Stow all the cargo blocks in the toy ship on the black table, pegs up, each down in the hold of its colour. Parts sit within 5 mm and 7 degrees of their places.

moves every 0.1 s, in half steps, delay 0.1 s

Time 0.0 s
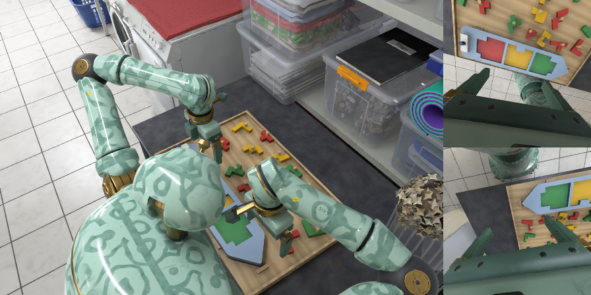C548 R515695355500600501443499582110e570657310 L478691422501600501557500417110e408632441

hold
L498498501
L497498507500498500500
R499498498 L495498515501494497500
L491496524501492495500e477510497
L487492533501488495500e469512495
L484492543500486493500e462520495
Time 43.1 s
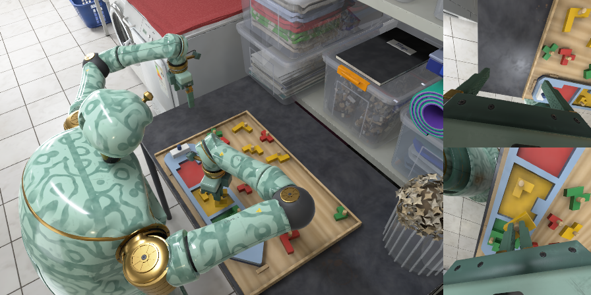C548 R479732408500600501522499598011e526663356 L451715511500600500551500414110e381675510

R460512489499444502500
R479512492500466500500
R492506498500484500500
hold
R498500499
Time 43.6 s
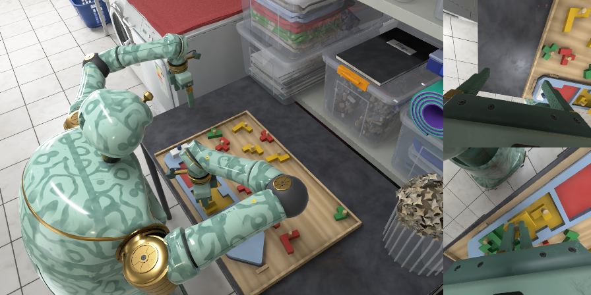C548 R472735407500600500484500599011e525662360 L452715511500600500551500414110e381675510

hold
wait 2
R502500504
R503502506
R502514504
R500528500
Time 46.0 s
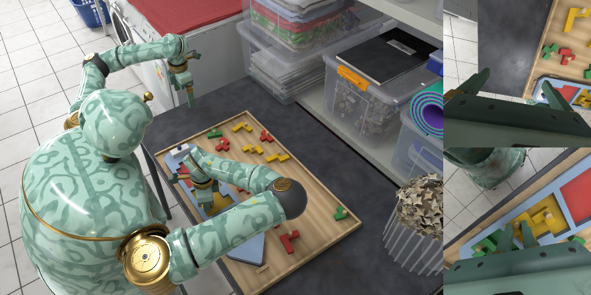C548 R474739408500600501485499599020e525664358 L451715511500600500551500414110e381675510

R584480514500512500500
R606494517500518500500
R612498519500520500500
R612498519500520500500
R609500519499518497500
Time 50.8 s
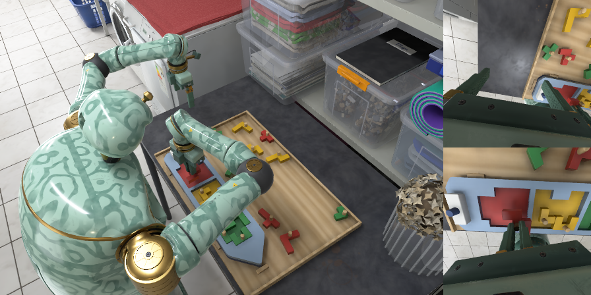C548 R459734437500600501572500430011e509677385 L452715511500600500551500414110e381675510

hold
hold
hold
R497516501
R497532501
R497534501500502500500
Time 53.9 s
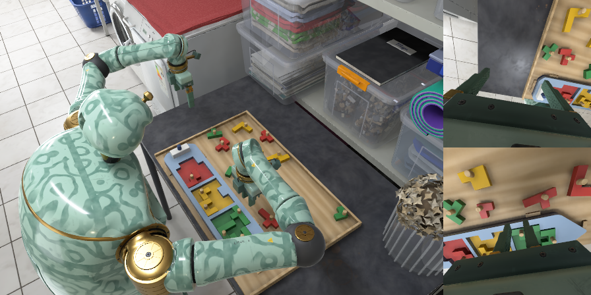C548 R511736404499600502550502414026e532676334 L451715511500600500551500414110e381675510

R574524453498512499500
R552532466498510499500
R529530482498508499500
R508522493
R501508498
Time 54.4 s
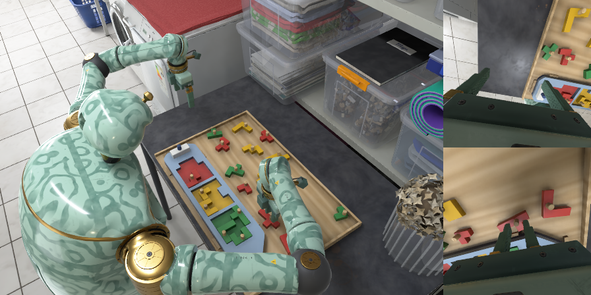C548 R524743396499600500543501410026e532680324 L451715511500600500551500414110e381675510

hold
hold
hold
R497510501
R496518500
R496518500
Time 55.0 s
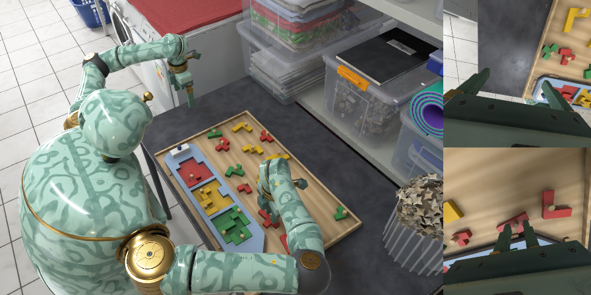C548 R523745396500600500543500410026e532681325 L451715511500600500551500414110e381675510

R497514501500500500475
hold
hold
hold
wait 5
R498488499
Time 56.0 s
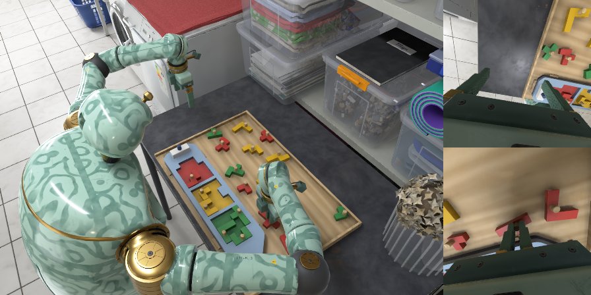C548 R523747397500600500543500410010e532682325 L451715511500600500551500414110e381675510

R498472499
R497448501500498500500
R491432508500490500500
R470438529500464500500
R447458548500436500500
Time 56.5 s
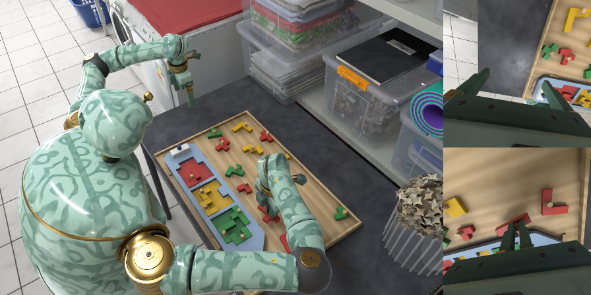C548 R521735398500600501549501413010e532674328 L452715511500600500551500414110e381675510

R437480556500420500500
R438492554502416501500
R439498553502414501500
R438498554502414501500
R438498554502414501500
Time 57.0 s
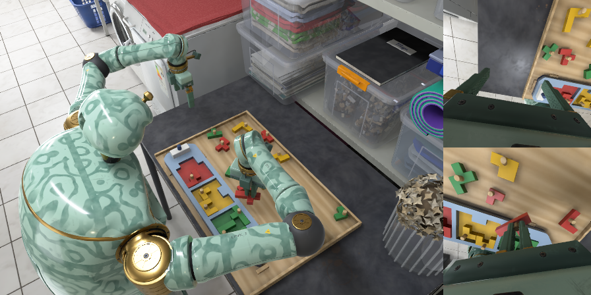C548 R505731413500600500596500473010e530669348 L452715511500600500551500414110e381675510

R439498553502414501500
R439498553503414499500
R439498553502416501500
R438498554502414501500
R439498553502414501500
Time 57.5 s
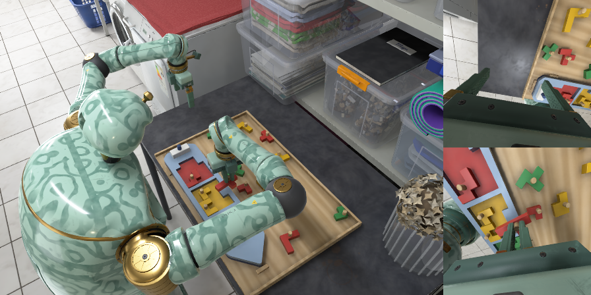C548 R488731428500600500585500552010e521665367 L451715511500600500551500414110e381675510

R441498554503414499500
R438498554501414498500
R438498554500414500500
R439500553502414501500
R447506548502422501500
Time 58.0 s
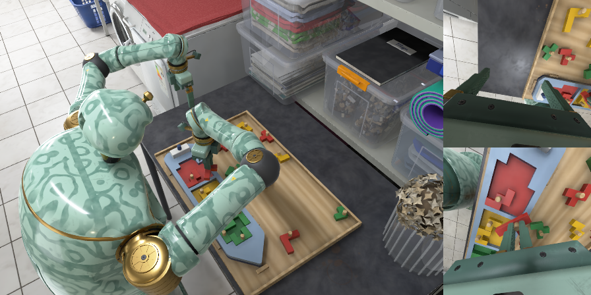C548 R471731443500600500520500598010e507662384 L451715511500600500551500414110e381675510

R454510540502434501500
R469510526502452501500
R484510512502472501500
R495506504500486500500
hold
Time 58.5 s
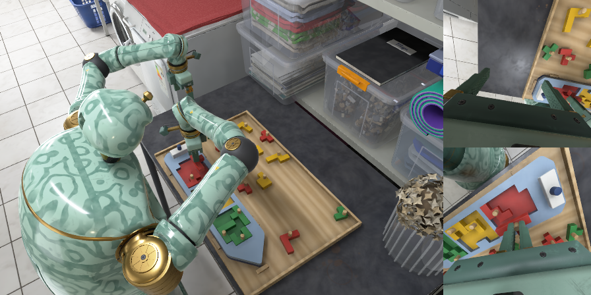C548 R462734451499600501473499596010e500664391 L452715511500600500551500414110e381675510

R500500500501500498500
hold
hold
hold
R500514500
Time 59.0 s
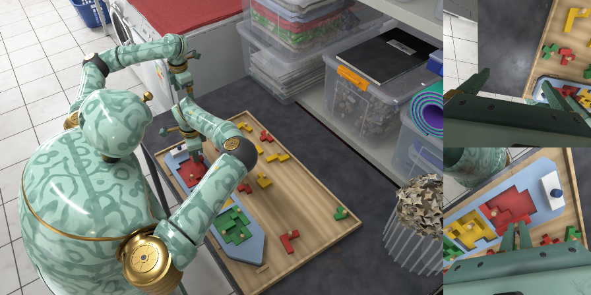C548 R462734451500600501472499596010e500664391 L451715511500600500551500414110e381675510

R502530504
R502534504
R499530502
R498524499e502524501
R499518497
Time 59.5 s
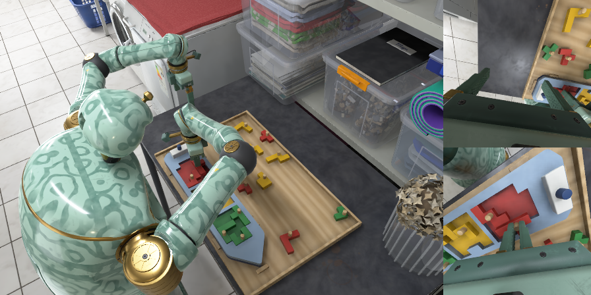C548 R463742452500600501473499596010e500670392 L451715511500600500551500414110e381675510

hold
R500502500
hold
hold
R498500499500500500510
R498500499500500500509
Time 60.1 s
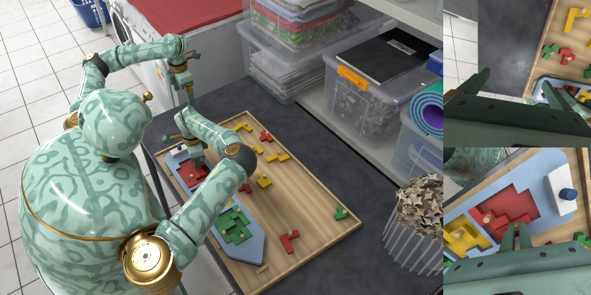C548 R463744452500600501473499596016e500671392 L451715511500600500551500414110e381675510

hold
hold
hold
R500486500
R502474497
R515462483500502500500
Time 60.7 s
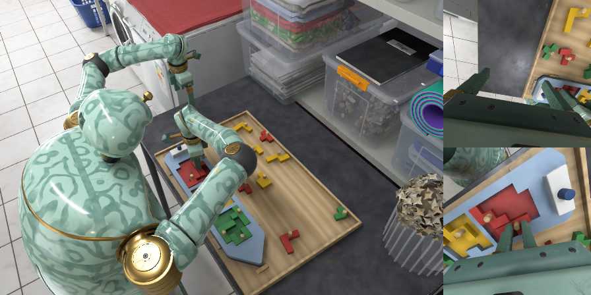C548 R463741452500600501473499596019e500669392 L451715511500600500551500414110e381675510

R532458468500504500507
R553470448499506502500
R572490431499510502500
R580498422500514500500
R582500418500516500500
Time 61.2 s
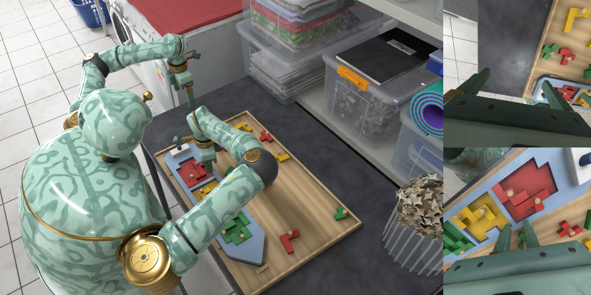C548 R479735437500600501480498598026e515663376 L452715511500600500551500414110e381675510

R581500420498516499500
R581502420497516501500
R581502420497516501500
R580500422497514501500
R584500419498514499500
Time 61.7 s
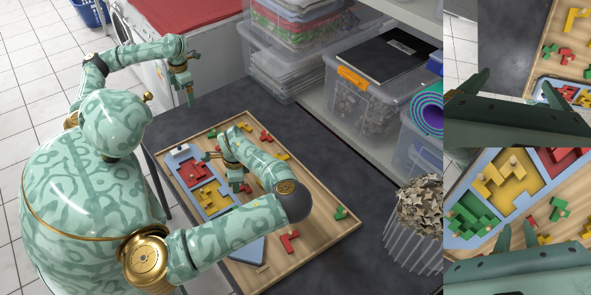C548 R501735416499600501494499600026e528661350 L452715511500600500551500414110e381675510

R584500419498516499500
R581502420498516499500
R580502422500516500500
R580504422500516500500
R580508422497516501500
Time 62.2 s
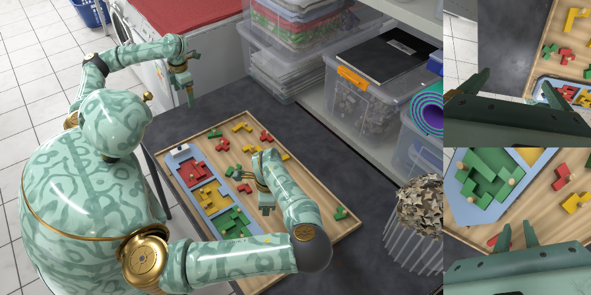C548 R523736394499600502509498600026e531662323 L451715511500600500551500414110e381675510

R570518432498514499500
R557530445498512499500
R533532466498508499500
R514526485498504499500
R503514495
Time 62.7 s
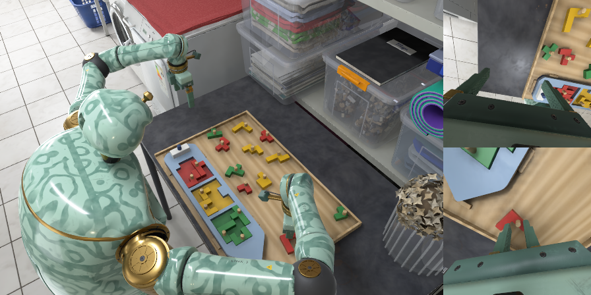C548 R536743382499600501518499598026e530666313 L452715511500600500551500414110e381675510

R501504498
hold
hold
R502508504
R506518506
R504518505
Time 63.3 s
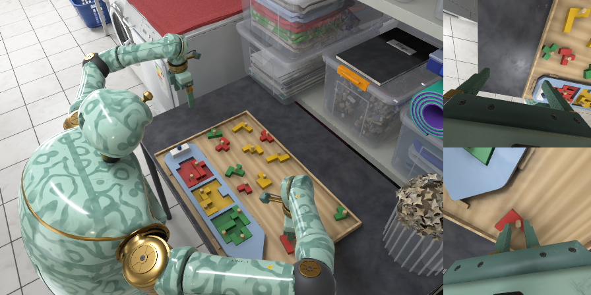C548 R537745382500600501518500598026e530667314 L451715511500600500551500414110e381675510

R501514503500500500474
hold
hold
R499500497
hold
hold
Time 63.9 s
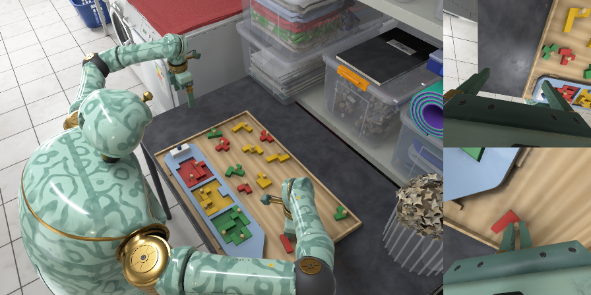C548 R537747383500600500518500598011e530668315 L451715511500600500551500414110e381675510

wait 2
R498498499
R498488499
R500474500
R498450503500502500500
R491430508500508500500
R466438527500534500500
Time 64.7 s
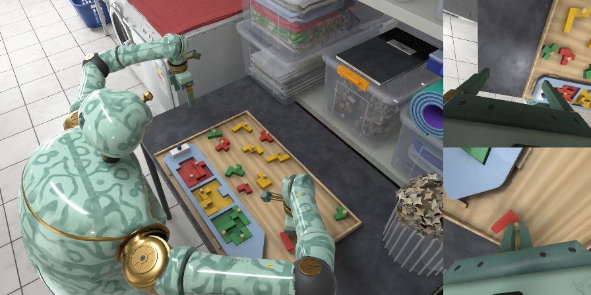C548 R537739383500600501520499598011e529663313 L452715511500600500551500414110e381675510

R442458547500562500500
R433480556500576500500
R430492557500584500500
R431498555500586500500
R431500555500588500500
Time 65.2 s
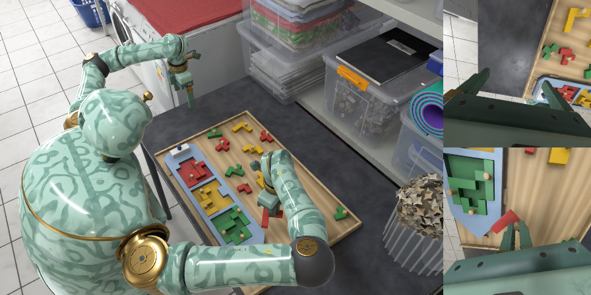C548 R521731396500600500574500567011e531663328 L452715511500600500551500414110e381675510

R431498555500588500500
R433498556502586501500
R432498558502588501500
R433498556500586500500
R431498555500588500500
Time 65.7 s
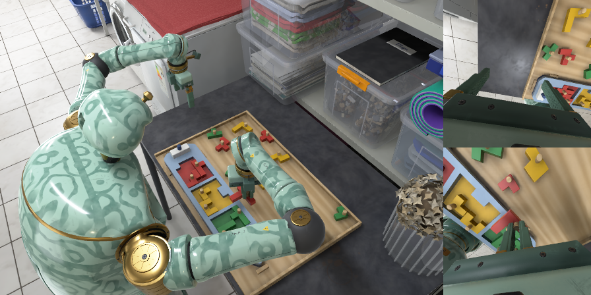C548 R502731412500600501600500490011e529668347 L452715511500600500551500414110e381675510

R431498555500588500500
R433498556500586500500
R433500556501586498500
R433500556501586498500
R432502553502586501500
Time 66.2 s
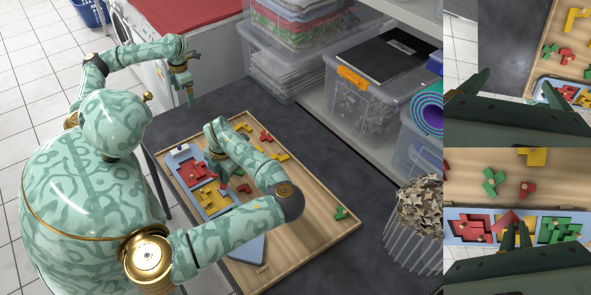C548 R484731428500600500560500420011e521674368 L452715511500600500551500414110e381675510

R440506548502578501500
R452508539500564500500
R467512525500546500500
R483512513503528499500
R493506505
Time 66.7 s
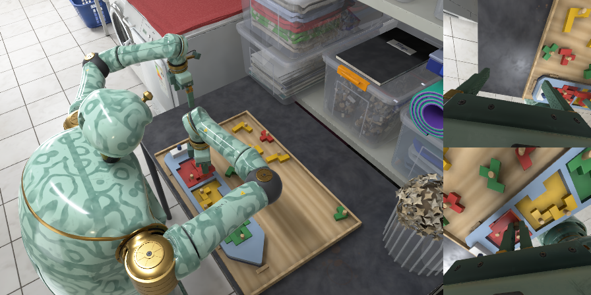C548 R471734438500600500505500400011e513680379 L451715511500600500551500414110e381675510

hold
R498500499500500500500
hold
hold
hold
R497514501500496500500
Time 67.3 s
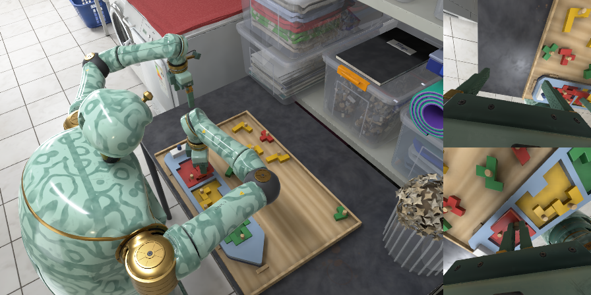C548 R470734439500600501502501400011e513681380 L451715511500600500551500414110e381675510

R495530501500494500500
R496534500
R497530498
R498522499
R498518499
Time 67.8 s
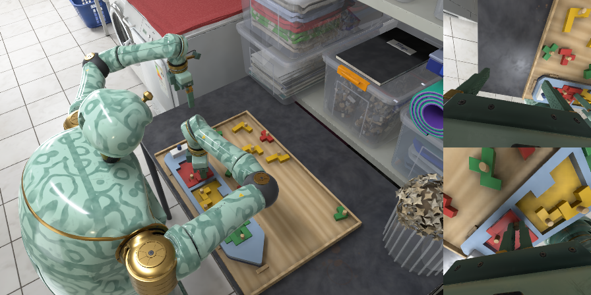C548 R469742439500600501504501400011e512686380 L451715511500600500551500414110e381675510

hold
R501502498
hold
R500500500
R500500500500500500510
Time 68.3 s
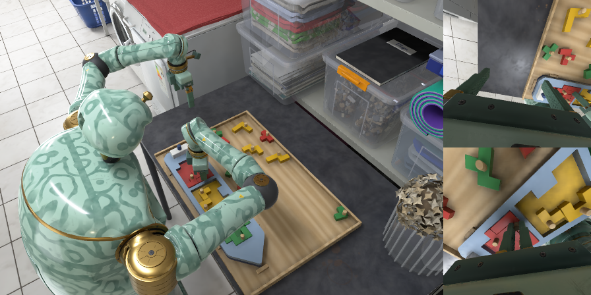C548 R469744439500600501504501400011e512686380 L451715511500600500551500414110e381675510

R500500500500500500509
hold
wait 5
R498498499
R498484499
R504470498500498500500
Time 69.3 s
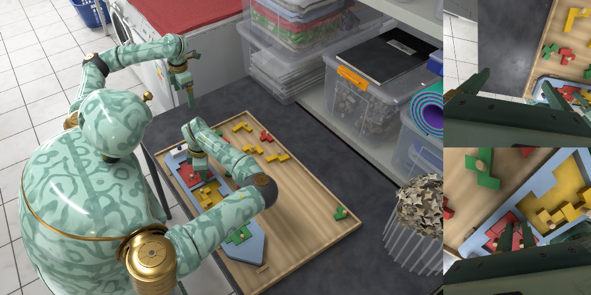C548 R469742439500600501504501400020e512686380 L452715511500600500551500414110e381675510

R528462488500496500500
R556462479500490500506
R580474470500476500500
R597490464500462500500
R605498459500454500500
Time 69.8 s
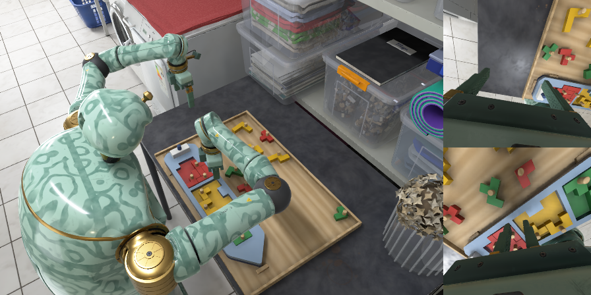C548 R486735433500600501522501403026e521678368 L451715511500600500551500414110e381675510

R605500459500452500500
R604500461498450499500
R605500462498450499500
R604500461500450500500
R606500460501450498500
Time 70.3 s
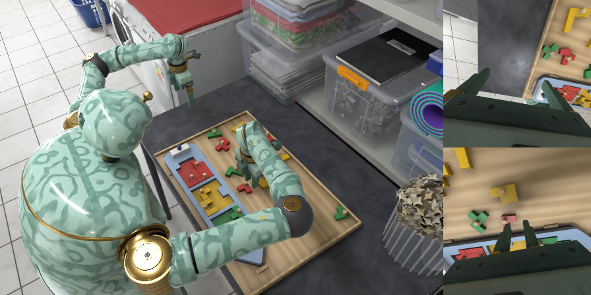C548 R516735422499600501564501424026e529673350 L451715511500600500551500414110e381675510

R603500463501450498500
R603498463500450500500
R604500461500450500500
R605498462501450498500
R605498462501450498500
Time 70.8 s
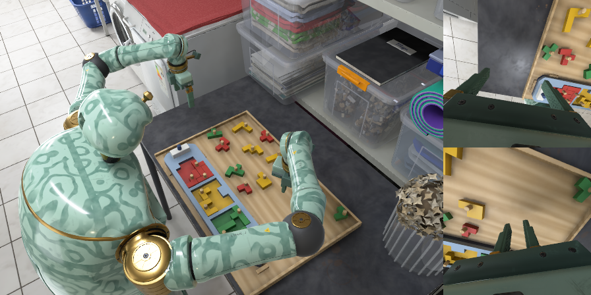C548 R544735411499600501592501461026e531670340 L452715511500600500551500414110e381675510

R605500462501450498500
R606502460501448498500
R604504461499448497500
R596514466499452497500
R584526470499456497500
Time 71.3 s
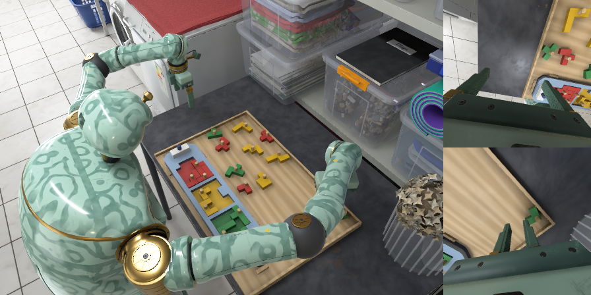C548 R573737401499600501600501507026e531671342 L451715511500600500551500414110e381675510

R553532480500466500500
R523530492500480500500
R505518499499490497500
R500506500
hold
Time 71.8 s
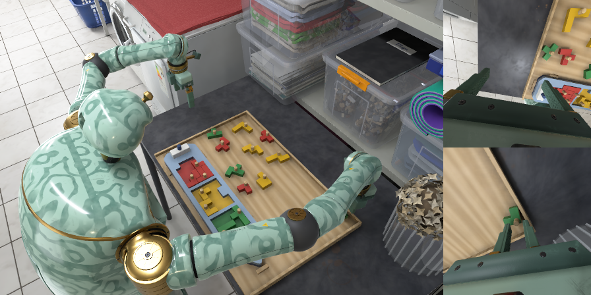C548 R580743398500600500597500525026e530676347 L452715511500600500551500414110e381675510

hold
R500510504500498500500
R500520507500494500500
R500520504
R499514502
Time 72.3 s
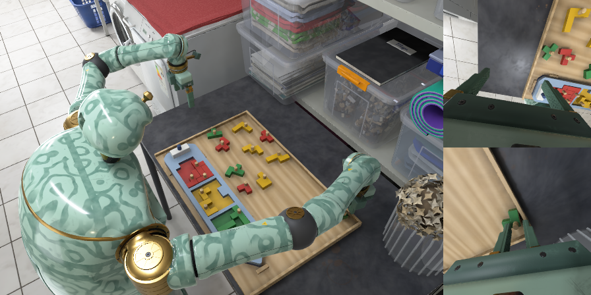C548 R581747399500600500596500528026e529679349 L452715511500600500551500414110e381675510

hold
hold
R498502499500500500474
hold
hold
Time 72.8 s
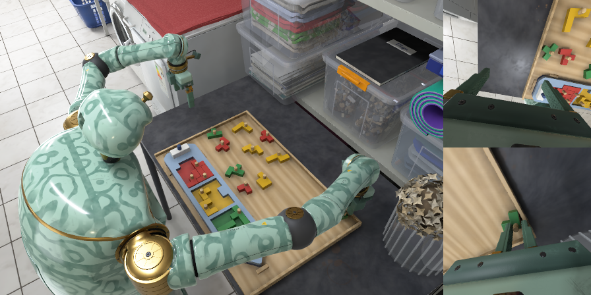C548 R580747399500600500596500528010e529679349 L451715511500600500551500414110e381675510

R501502498
R501500498
R501490498
R501474498
R497448498
R487430499500504500500
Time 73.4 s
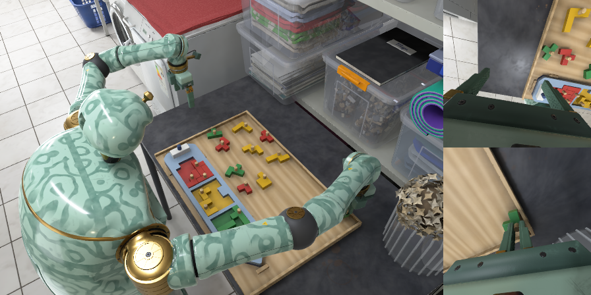C548 R581741399500600500596500528011e530675348 L452715511500600500551500414110e381675510

R454438496500514500500
R417456491502524501500
R400476488501532503500
R395490490501536503500
R397498494499538502500
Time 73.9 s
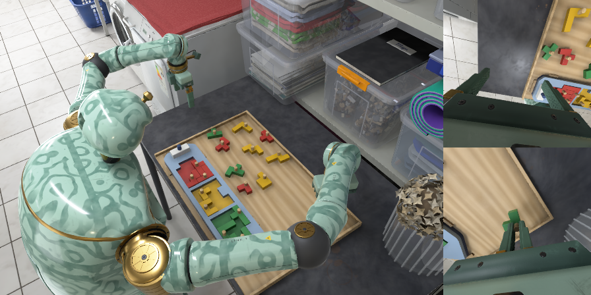C548 R560731397501600501600499505011e531666330 L451715511500600500551500414110e381675510

R397500494499540502500
R397500491501538503500
R397498491501538503500
R397498491499540502500
R397500491498538503500
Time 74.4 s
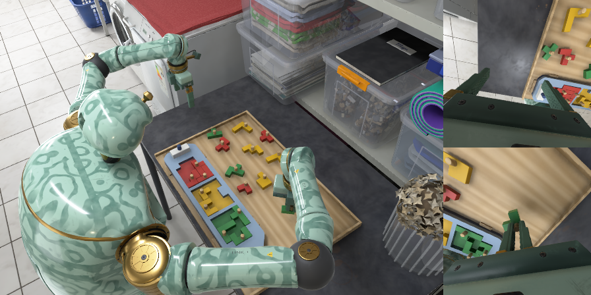C548 R532731395501600501595500468011e531666323 L451715511500600500551500414110e381675510

R396500493499538502500
R396500493499540502500
R398500492501540503500
R397500491501538503500
R396500493499538502500
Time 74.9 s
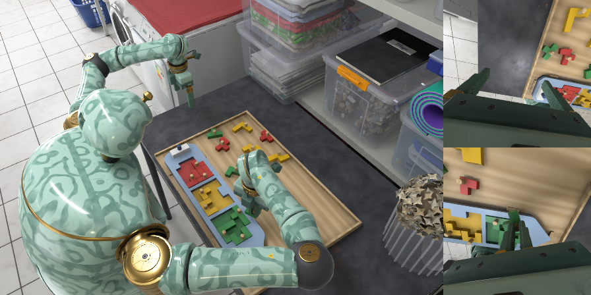C548 R505731393500600501577501437011e532670325 L452715511500600500551500414110e381675510

R398500492499538502500
R409506493499534502500
R422510494499530502500
R447512495499520502500
R471514497500512500500
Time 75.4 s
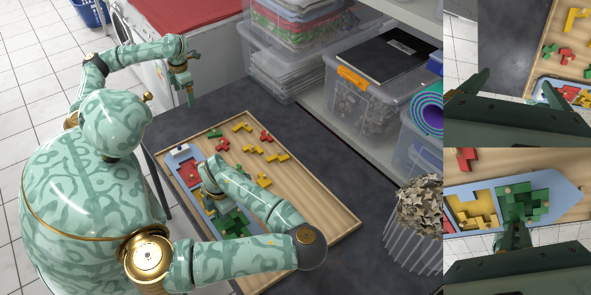C548 R483733391500600501556500417011e532675337 L451715511500600500551500414110e381675510

hold
R496502500
hold
hold
hold
R499500502500510500500
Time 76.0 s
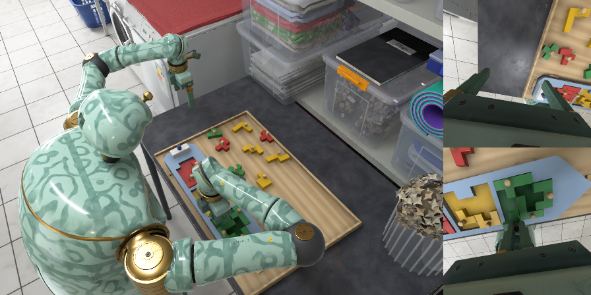C548 R481734391500600501554500416011e531676339 L451715511500600500551500414110e381675510

R498502503500518500500
R496516502500514500500
R497528501
R498532499
R500528500
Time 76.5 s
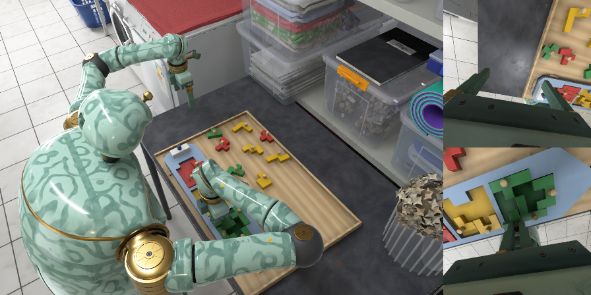C548 R481740392500600500546500411011e531680340 L451715511500600500551500414110e381675510

R498524499
R498518499
hold
R500502500
hold
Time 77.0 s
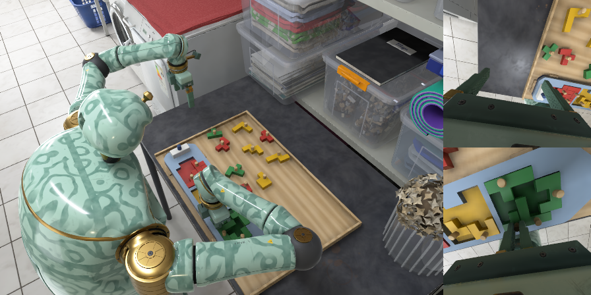C548 R481744392500600501546500411011e531683340 L451715511500600500551500414110e381675510

hold
R499500497500500500510
R499500497500500500509
hold
R500500500
R500492500 L505502496500500500496
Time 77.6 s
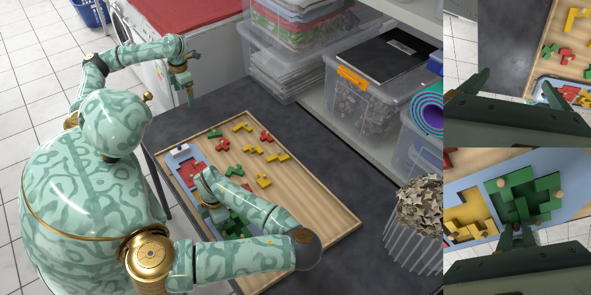C548 R481744392500600501546500411020e531683339 L451715511500600500551500414110e381675510

R500480500 L513510489500502500500
R507464495 L531524479500508500466
R521448487 L550540466500518500500
R544446472502500501510 L565552457500524500460
R570454455 L572560452501528498460
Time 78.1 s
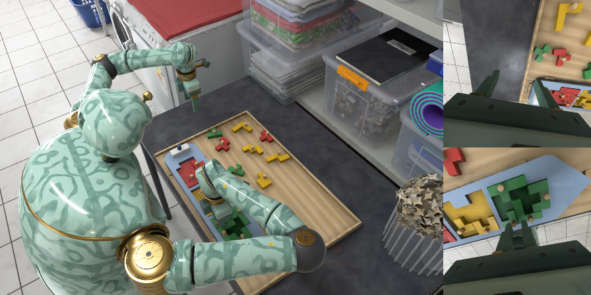C548 R486734389500600501546501411028e532676332 L462723504499600500541500409042e391678511

R586464444499500502512 L572562452501528498484
R590470441 L566560455499528497500
R591472442498500499510 L551554465499522497500
R591474442 L531540479501514498500
R593474443498500499510 L515522490501508498500
